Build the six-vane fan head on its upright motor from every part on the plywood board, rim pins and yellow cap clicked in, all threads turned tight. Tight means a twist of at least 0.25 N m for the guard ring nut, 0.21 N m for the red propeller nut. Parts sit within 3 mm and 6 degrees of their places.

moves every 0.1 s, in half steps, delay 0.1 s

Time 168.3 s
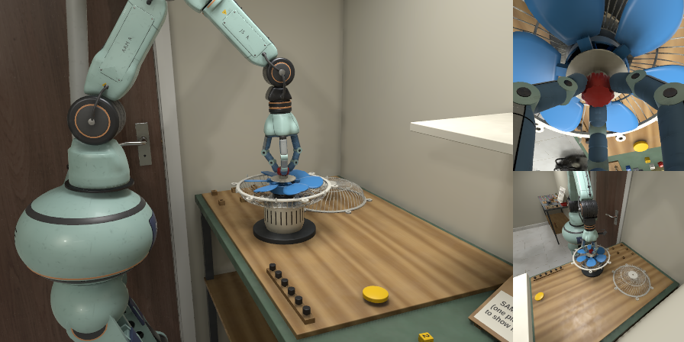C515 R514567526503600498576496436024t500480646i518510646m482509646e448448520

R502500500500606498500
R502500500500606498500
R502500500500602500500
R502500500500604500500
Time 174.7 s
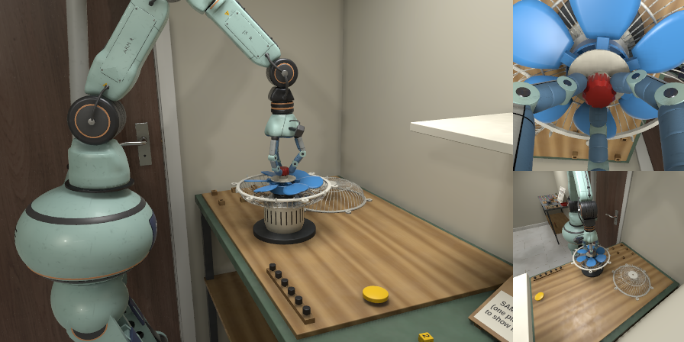C515 R514567526501600500401501511024t500480646i518510646m483510646e449448519

R500498498500564500500t500526485m533482475
R500498498500594500500
R500498500500604500500t500525485
R498498500500604500500
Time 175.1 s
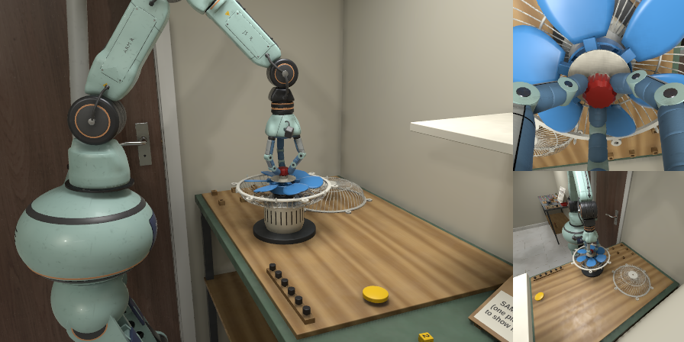C515 R514568526500600500418500557023t500481645i518510645m483509645e449449519

R498498500500606500500
R500498500500604500500
R500498500500606500500
R500498500500606500500
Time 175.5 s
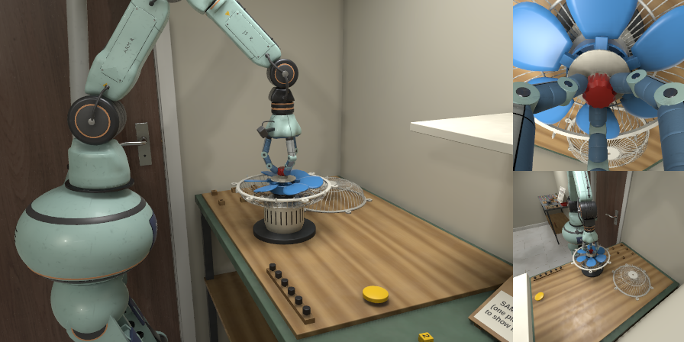C515 R514568526500600500483500599023t500481645i518510645m483509645e449449519

R500498500500604500500
R500496502500606500500
R500496502500606500500
R500498502500604500500
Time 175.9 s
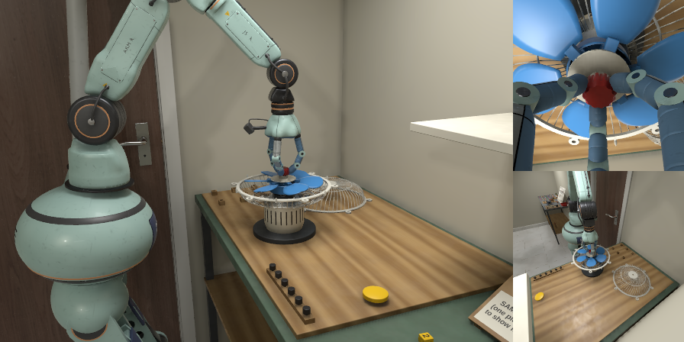C515 R514568526500600500558500582023t500481645i518510645m483509645e449449519

R500496502500604500500
R500496502500604500500m533484476
R500496502500604500500
R502496502498606500500
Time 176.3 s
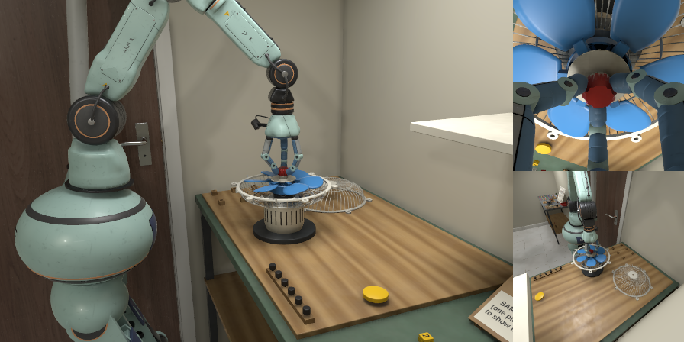C515 R514568526500600501598500517023t500481645i518510645m483509645e449448519

R502496502498604500500
R502496502500606498500
R502496502500606498500
R502496500500606500500
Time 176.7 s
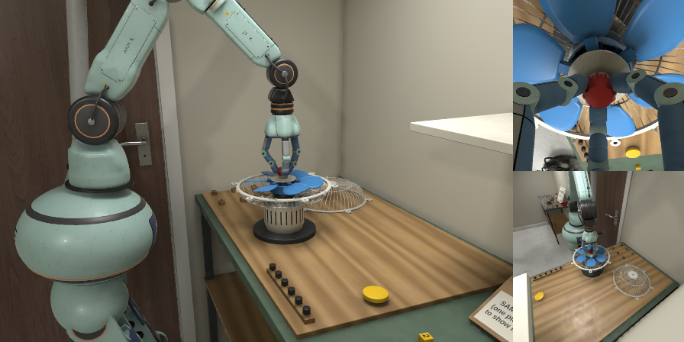C515 R514568526500600500582500443023t500481645i518510645m483509646e449448519

R504496500500604500500
R504496500500604500500
R502496500500604498500
R502496500500606498500
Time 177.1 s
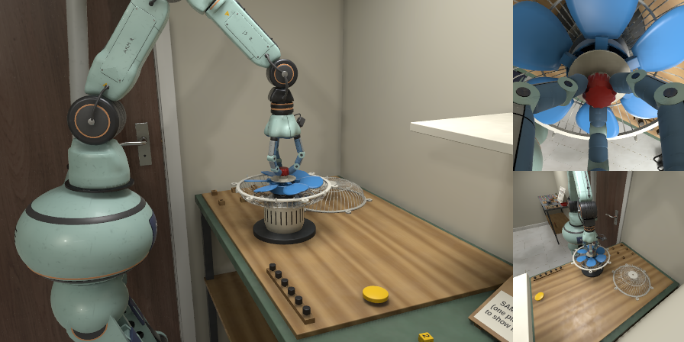C515 R514568526500600500518500402023t500481645i518510645m483509645e449448519

R502496500500604500500
R502496498500604500500
R502496498500606500500
R502496498500604500500
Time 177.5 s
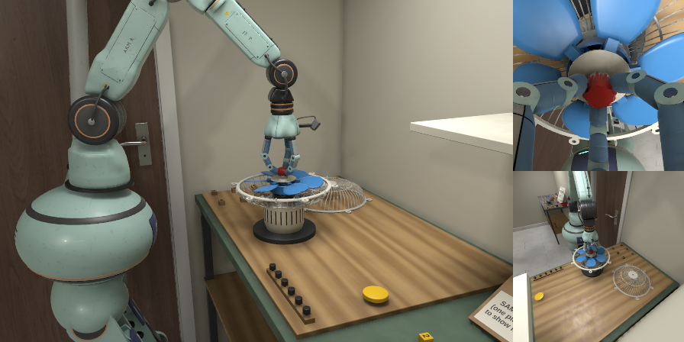C515 R514568526501600500443501418023t500481645i518510645m483509646e449448519

R502496498500606500500
R502496498498580500500
R500496498500538500500
R500496498500510500500
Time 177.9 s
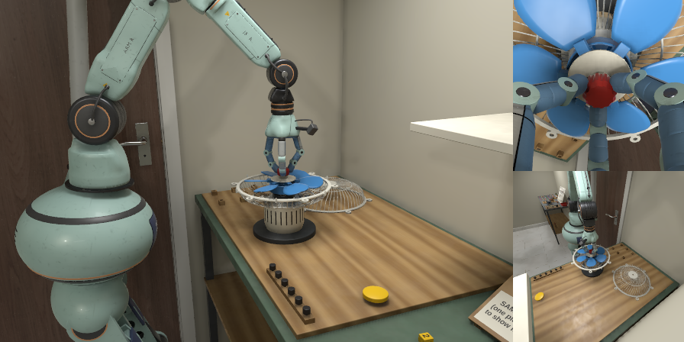C515 R514568526500600500405500469023t500481645i518510646m483510646e449449519

hold
hold
R500494498t500513494i481490490m519491490
Rt500499500i499500500m501500500
R500494498t500498500i502501500m498501500
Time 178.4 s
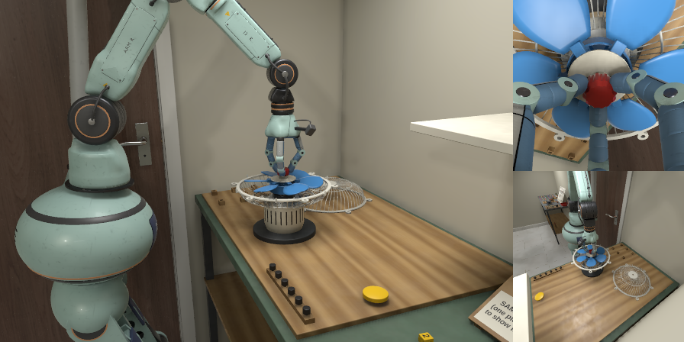C515 R514568526500600500404500471024t500480645i518510646m483510646e449449519

Rt500496500i503502500m497502500
Rt500495500i505502500m495503500
R500500500500492500500t500494500i505503500m495504499
R500502500500456500500t500496501m496503500
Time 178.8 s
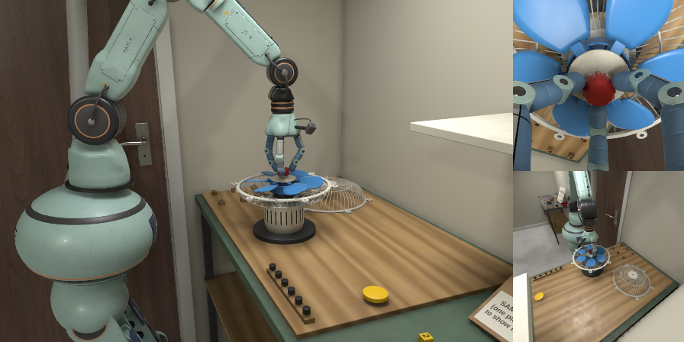C515 R514567526500600500405501470035t500475646i522512646m478512646e449448519

R500504500500418500500m498501500
R500502500500400500500
R500502500500394500500
R500500500500394500500
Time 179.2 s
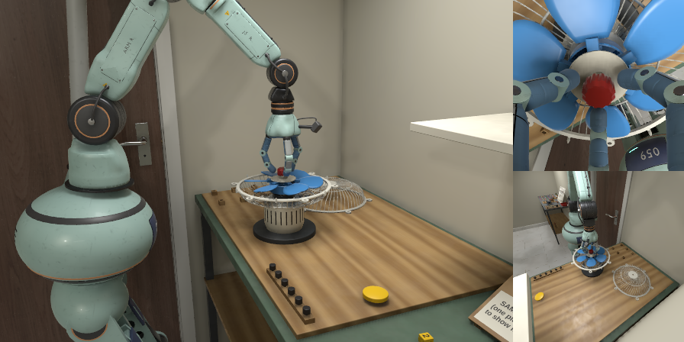C515 R514567526501600500438500422041t500472647i525514646m475514646e449448519

R498500500500396500500
R500500500502396500500
R500500500502394500500
R500500500500394500500
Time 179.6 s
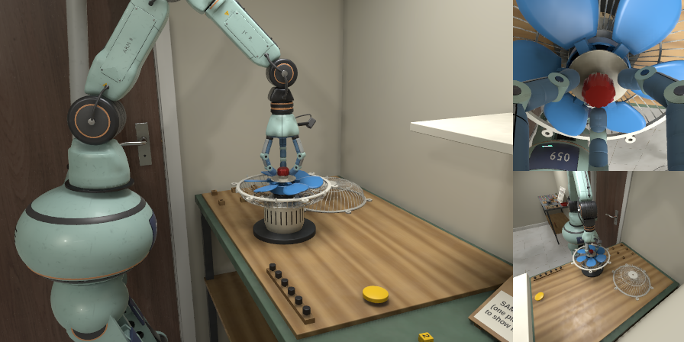C515 R514567526501600501512501401041t500472647i525514646m475514646e449448519

R500500500500394500500
R500500500500394500500
R500500498500396500500
R500500500500396500500
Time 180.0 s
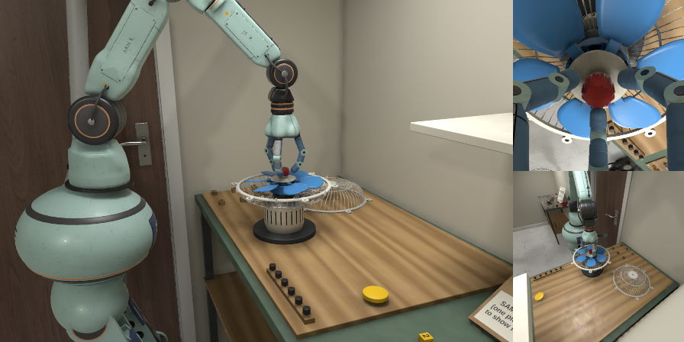C515 R514567526501600500579500438041t500472647i525514646m475514646e449448519

R500500500500396500500
R500500500500396500500
R500500500500396500500
R500500500500394500500
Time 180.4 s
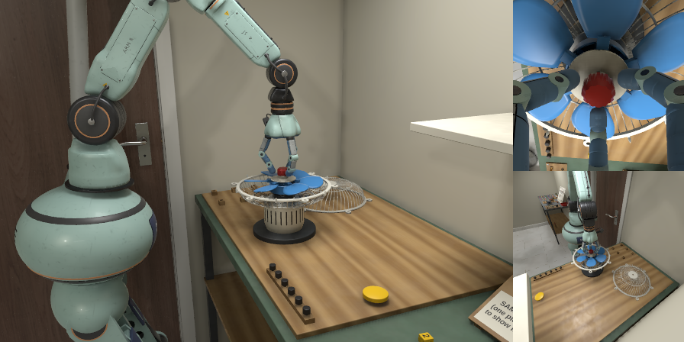C515 R514567526501600500599499512041t500472647i525514646m475514646e449448519

R500500500500396500500
R500500500500396500500
R500500500500396500500
R500500500500396500500
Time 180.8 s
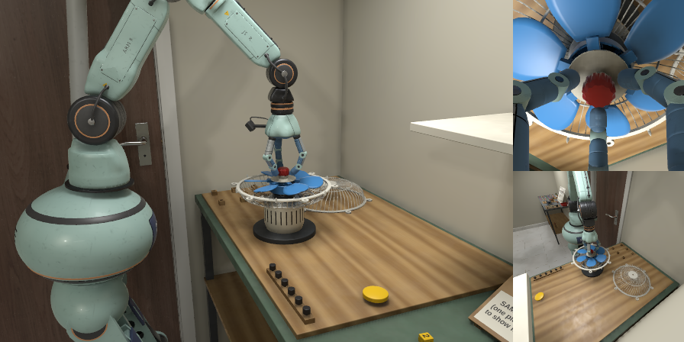C515 R514567526501600500562499578041t500472647i525514646m475514646e449448519

R500500500500396500500
R500500500500396500500
R500500500500396500500
R500500500500396500500
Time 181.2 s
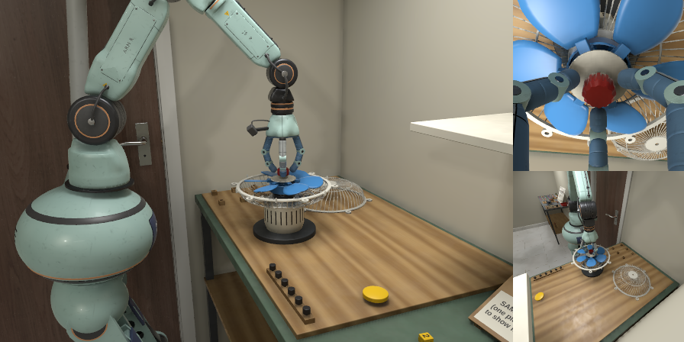C515 R514568526500600500489500599041t500472647i525514646m475514646e449448519

R500500500500396500500
R500500500500396500500
R500500500500396500500
R500500500500396500500
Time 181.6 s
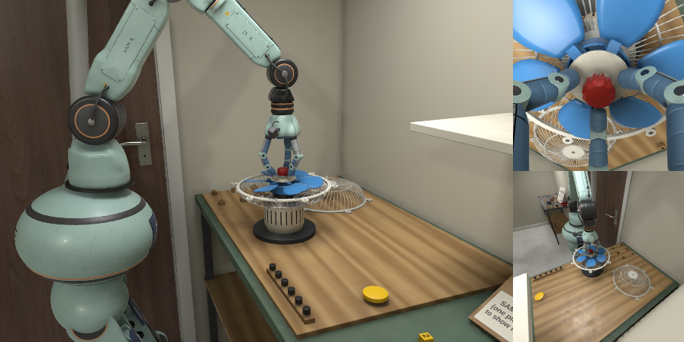C515 R514568526500600500421500562041t500472647i525514646m475514646e449449519

R500500500500404500500
R500500500500440500500
hold
hold
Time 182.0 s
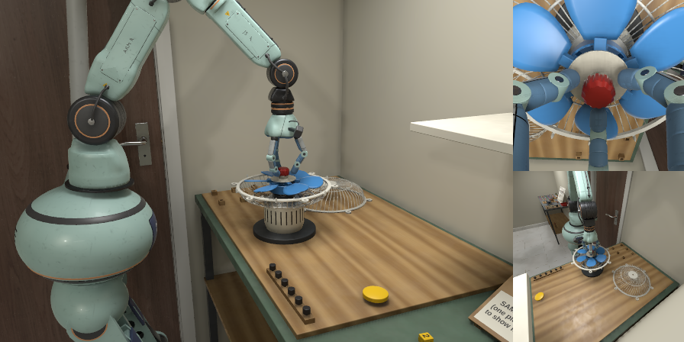C515 R514568526500600500401500510041t500472647i525514646m475514646e449449519

hold
Rt500505500i497498500m504498500
hold
Rt500505500i497498500m504498500
Rt500505500i497498500m504498500
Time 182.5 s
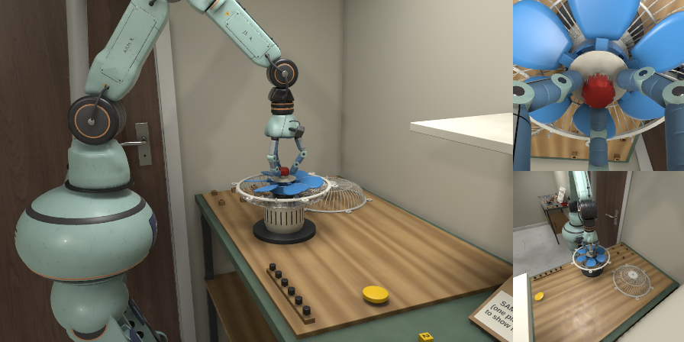C515 R514568526500600500401500511034t500476647i523513646m478512646e449449519

Rt500505500i497498500m504498500
Rt500505500i497498500m504498500
Rt500500499i496498500m499500500
Rt500502499i499500500m502499499
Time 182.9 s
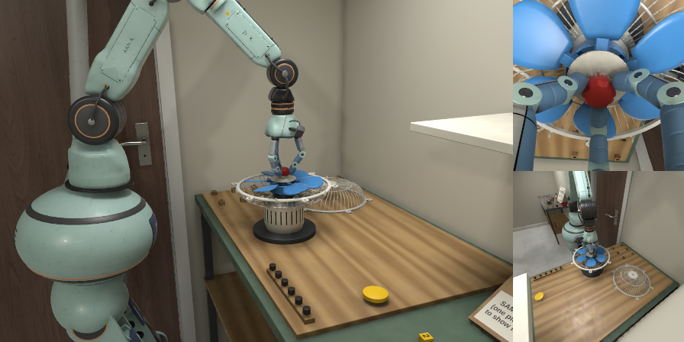C515 R514568526500600500401500511028t500479647i519511647m480511647e449449519

Rt500513494i486492493m515491492
Rt500522489i477487485m526485484
R500500500500522500500t500523489i476486485m526485484
R500498500500564500500
R500498500500594500500t500521489
R500498500500604500500t500522488i475486484m525483483
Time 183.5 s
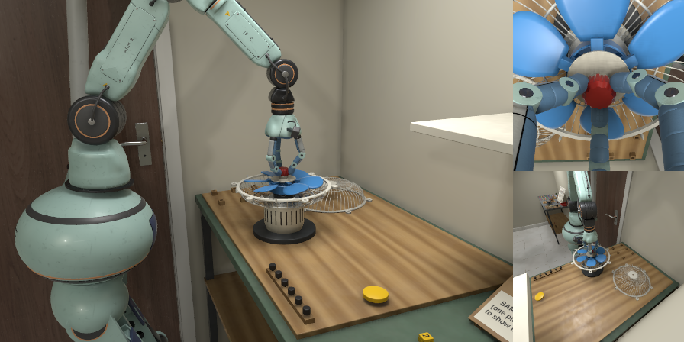C515 R514568526500600500408500540024t500481646i518510645m483512646e449449519

R500498500500606500500t500525486i471484481m528480480
R500498502500606500500t500527484i468483477m531479476
R500498502500606500500t500528483i467482476m532478475
R500498500500606500500
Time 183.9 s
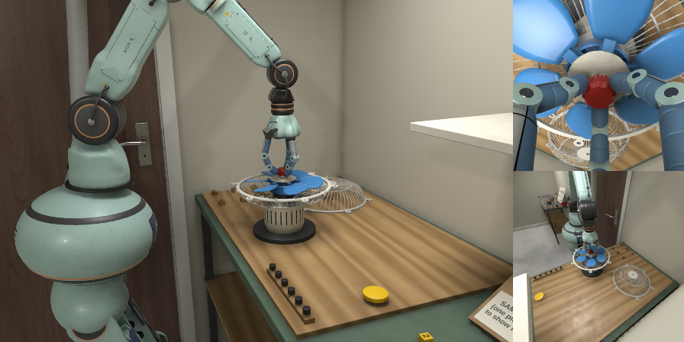C515 R514568526500600500464500593024t500481646i518510645m483511646e449449519

R500498500500604500500
R502498502500604500500
R502498502500604500500
R502498500500604500500
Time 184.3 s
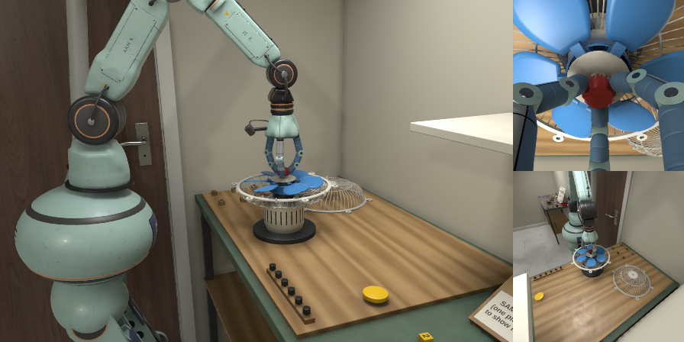C515 R514568526500600500540499592024t500481646i518510645m483511646e449449519

R502498500500606500500
R502498500500604500500
R502498500500604500500
R502498500500606500500i467483476m531477475
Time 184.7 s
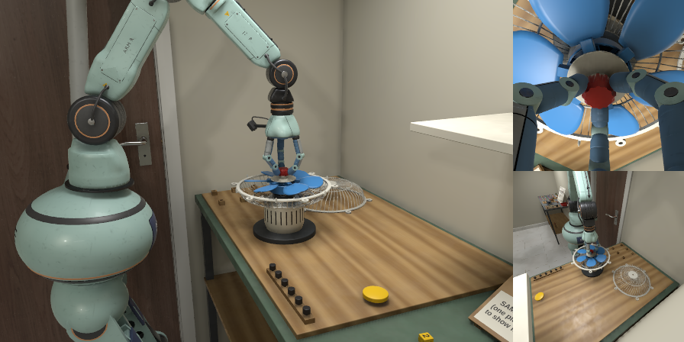C515 R514568526500600500593500536024t500481646i518510645m483511646e449449519

R502498500500604500500
R502498500500606500500
R502498498500604500500
R502496498500606500500
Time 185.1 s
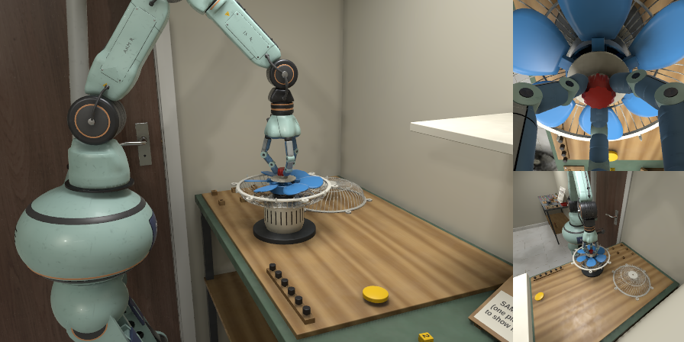C515 R514568526500600500592500460024t500481646i518510645m483511646e449449519

R502496498500604500500
R500498498500606500500
R500496498498604500500
R500496498498604500500
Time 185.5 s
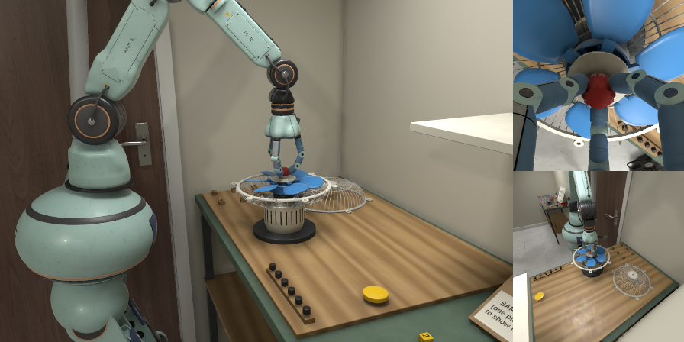C515 R514568526500600501536501407024t500481646i518510645m483511646e449449519

R500496498500604498500
R500496498500604498500
R500496498500604500500
R500496500500604500500
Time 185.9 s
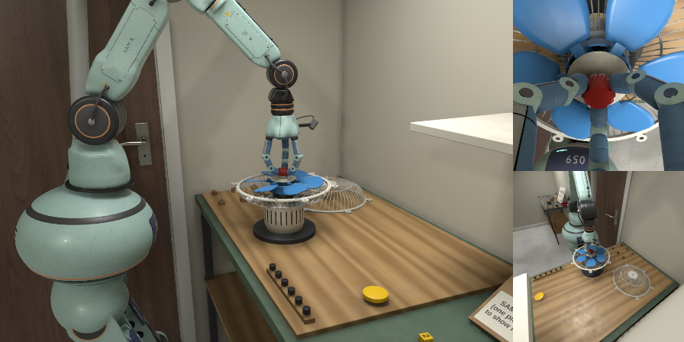C515 R514568526501600501460501408024t500481646i518510645m482511646e449449519

R498496500500604500500
R498496500500604500500
R500496500500584500500
R500496500498542500500
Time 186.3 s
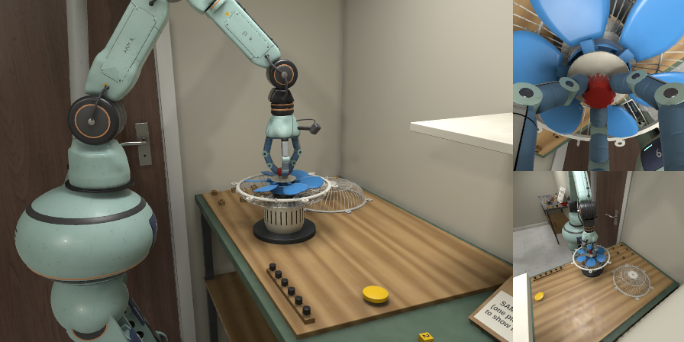C515 R514568526501600501408501461024t500481646i518510645m482511646e449449519

Rt500526485i470484479m529478477
Rt500521489i477488486m522481484
hold
hold
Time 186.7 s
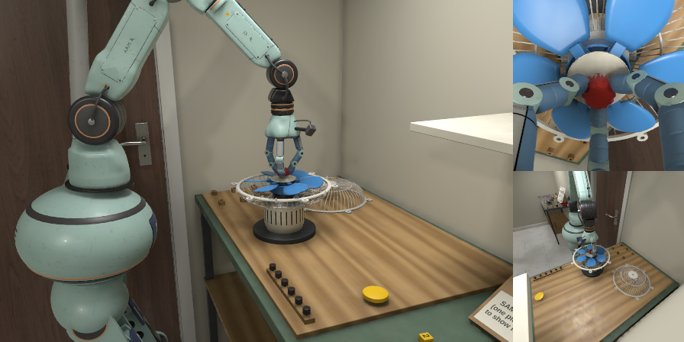C515 R514568526501600500404501471024t500481646i517511645m482510646e449449519

Ri477487486m523482484
R498494502
hold
Rt500522488i475486484m525481483
Rt500525486i472484481m528480479
Rt500528484i470482478m531478476
Rt500522488i475485483m526482482
R498492502t500508497i491495496m509493496
Rt500499500i501501500m499500500
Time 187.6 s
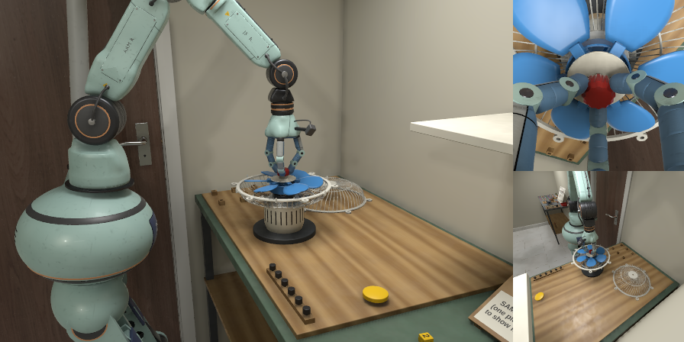C515 R514568526501600500404501471024t500481646i518510646m482510646e449448519

Rt500497500i503502500m497502500
Rt500495499i504503499m496502499
R500498500t500492500i506504500m494504500
R500500500500492502500m496503500
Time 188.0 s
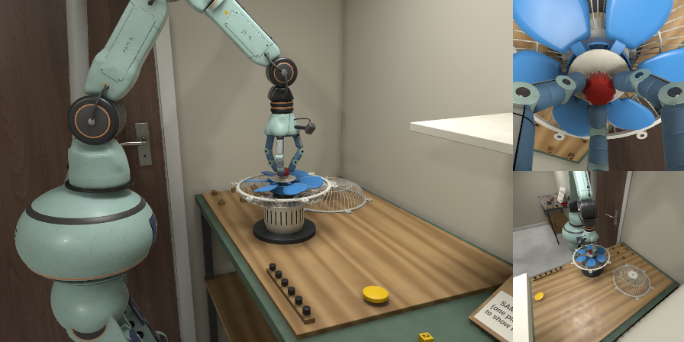C515 R514567526501600500404501471033t500476646i521513646m478512646e449448519

R500502500500456502500t500497500i502501501
R500502500502418500500
R500502500502400500500
R500502498500396500500
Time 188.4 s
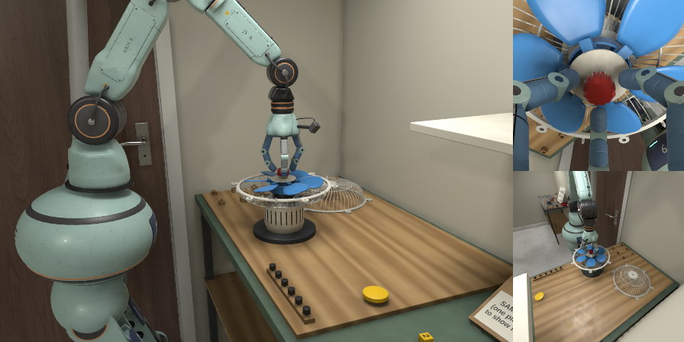C515 R514567526500600501424501435041t500472647i525515647m475514646e449448519

R500502500500396500500
R500500500500398500500
R500500500500396500500
R500500500500394500500
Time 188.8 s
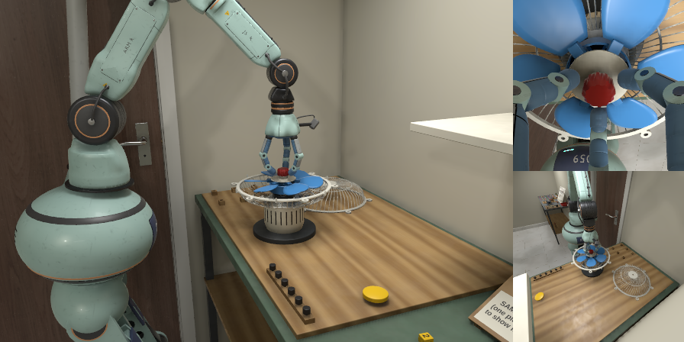C515 R514567526500600500493500400041t500472647i524515647m475514646e449448519

R500500500502396500500
R500500500502396500500
R500500500500396500500
R500500500500396500500
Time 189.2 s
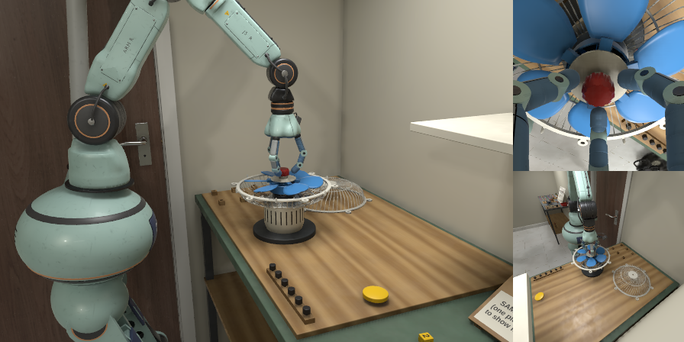C515 R514567526500600501565500424041t500472647i524515647m475514646e449448519

R500500500500396500500
R500500500500396500500
R500500500500396500500
R500500500500396500500
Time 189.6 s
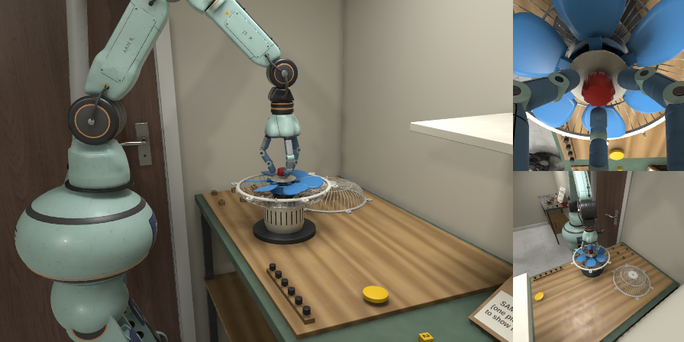C515 R514567526501600500600500492041t500472647i524515647m475514646e449448519

R500500500500396500500
R500500500500396500500
R500500500500396500500
R500500500500396500500
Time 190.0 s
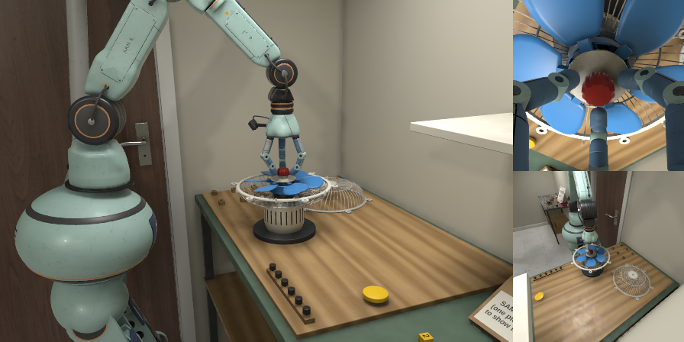C515 R514567526501600500576499565041t500472647i524515647m475514646e449448519

R500500500500394500500
R500500500500396500500
R500500500500396500500
R500500500500394500500
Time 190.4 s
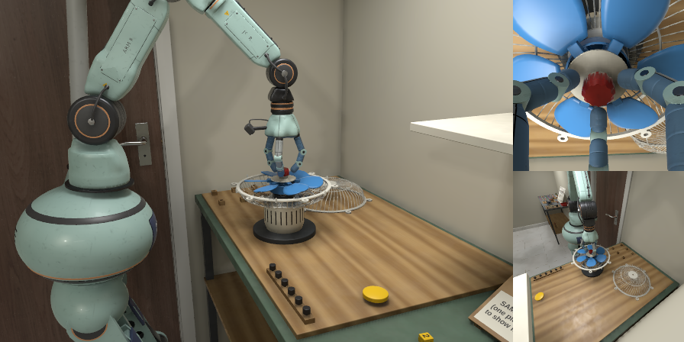C515 R514567526501600500509500600041t500472647i524515647m475514646e449448519

R500500500500394500500
R500500500500396500500
R500500500500394500500
R500500500500394500500
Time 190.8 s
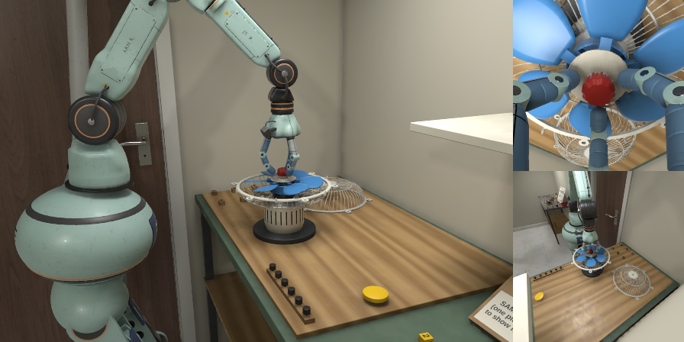C515 R514567526500600500435500576041t500472647i524515647m475514646e449448519

R500500500500396500500
R500500500500404500500
R500500500500440500500
hold
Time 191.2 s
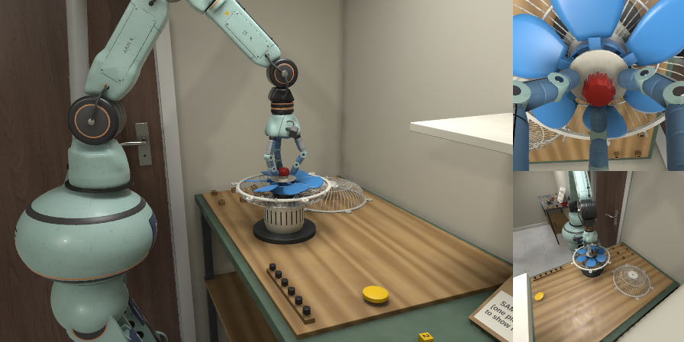C515 R514567526500600500401500515041t500472647i524515647m475514646e449449519

hold
hold
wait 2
R500502500
hold
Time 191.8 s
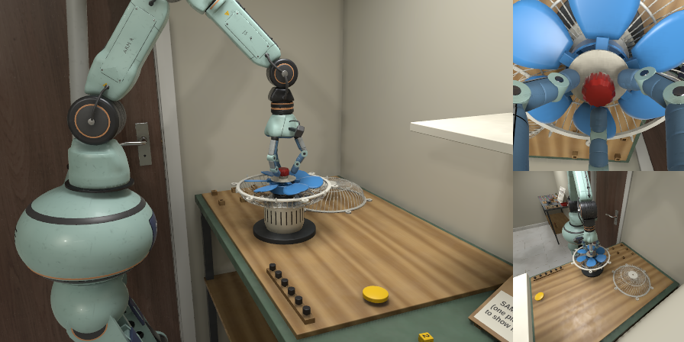C515 R514568526500600500401500511041t500472647i524515647m475514646e449449519

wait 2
Rt500505500i496497500m504498500
hold
Rt500505500i496497500
Rt500505500i496497500m504498500
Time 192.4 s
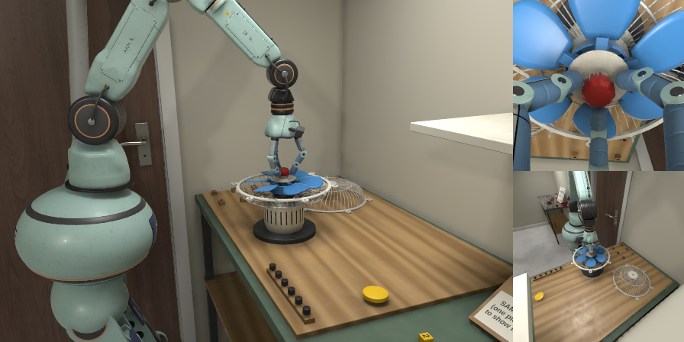C515 R514568526500600500401500511033t500476647i521512647m478513646e449449519

Rt500505500i496497500m503498500
Rt500499500i495498500m504498500
Rt500499499i500500499m504497500
Rt500512495i486492493m512493494
Rt500524488i474485483m525486484
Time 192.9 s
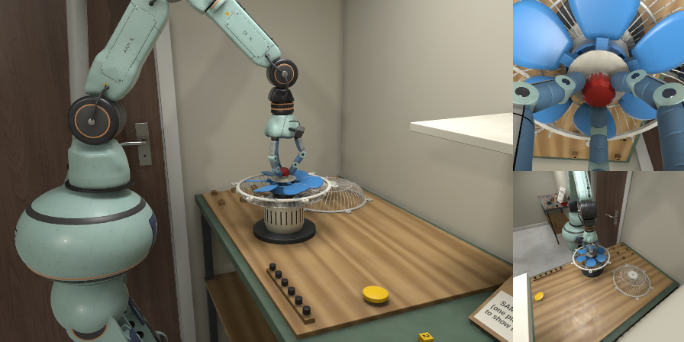C515 R514568526500600500401500511027t500478646i518510646m482510647e449449519

Rt500525488i472484481m526485482
R500500500500522500500t500521490i474485484m523487485
R500500498500564500500
R500500498500594500500
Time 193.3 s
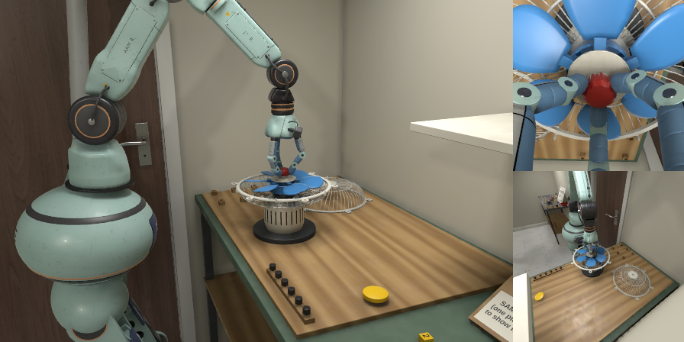C515 R514568526500600500405500532024t500481646i517510646m482510646e449449519

R500500500500602500500t500522489i473484482m525486484
R500500500500604500500t500524487i470482479m528484481
R500498500500604500500t500527485i467480475m531482477
R500498500500606500500t500528483i466479473m532482475
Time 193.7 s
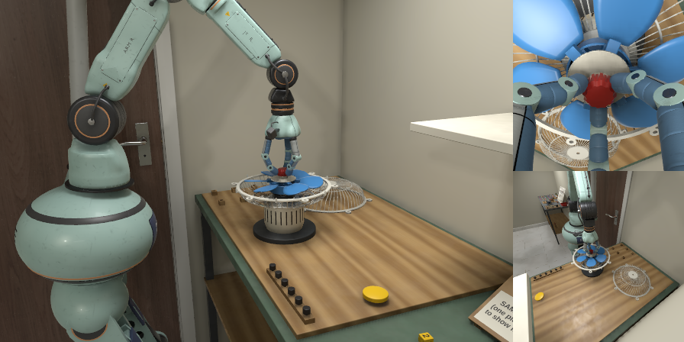C515 R514568526500600500455500589024t500481646i517510646m483510646e449449519

R500500500500604500500
R500498500500602500500t500528484
R500498502500604500500
R500498502500606500500
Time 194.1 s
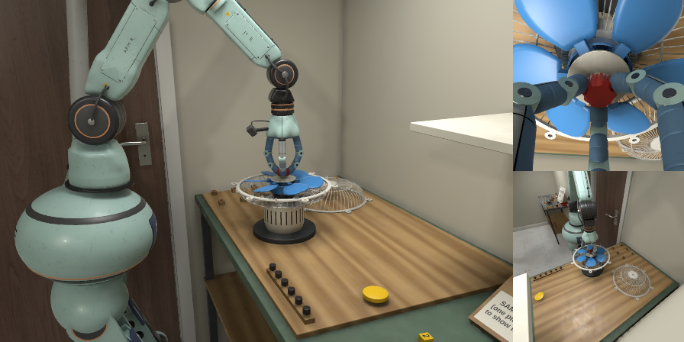C515 R514568526500600500530500595023t500481646i518510646m483510645e449449519

R500498502500606500500
R500498502500606500500
R500498502500606498500
R502498502500606498500
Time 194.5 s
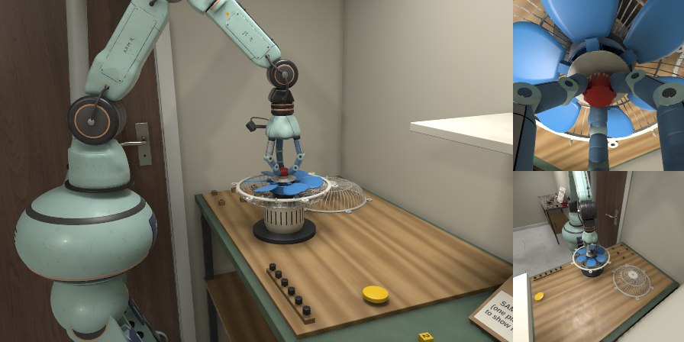C515 R514568526500600500589500545023t500481646i518510646m483510645e449449519

R502498502500604500500
R502498502500604500500
R502498502500604500500
R502498500500604498500
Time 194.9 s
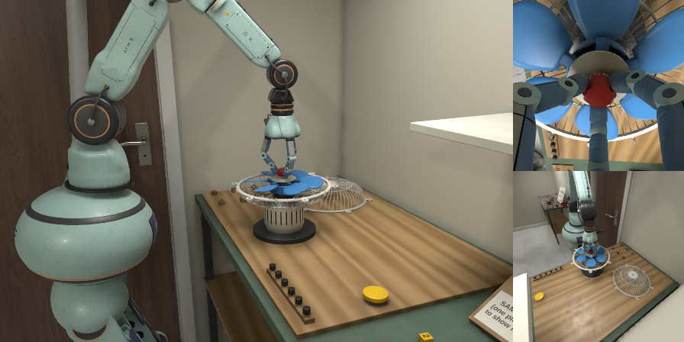C515 R514568526500600500595500469023t500481646i518510646m483510645e449449519

R502498500500604498500
R502498500500604500500
R504498500500604500500
R504498500500604500500
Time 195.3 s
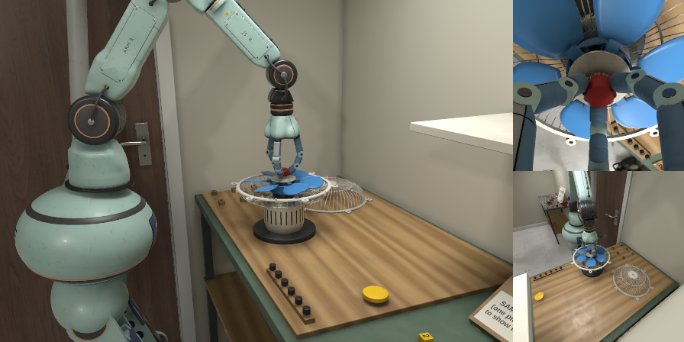C515 R514568526500600501545500411023t500481646i518510646m483510645e449449519

R502498500500604500500
R502498500498604500500
R502498498498604500500
R502498498500604500500
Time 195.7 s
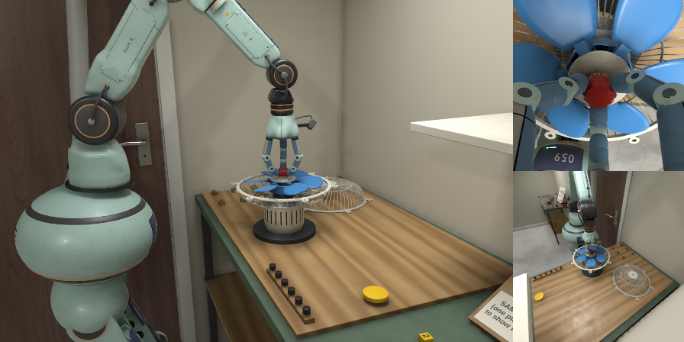C515 R514568526500600500469500405023t500481646i518510646m483510645e449449519

R502498498500604500500
R502498498500606500500
R502498498500604500500
R500496498500582500500
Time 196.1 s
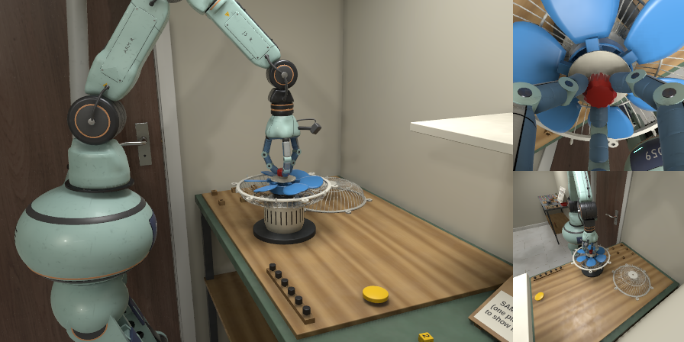C515 R514568526501600501411501454023t500481646i518510646m483510645e449449519

R500496498500540500500
R500498498500510500500
hold
hold
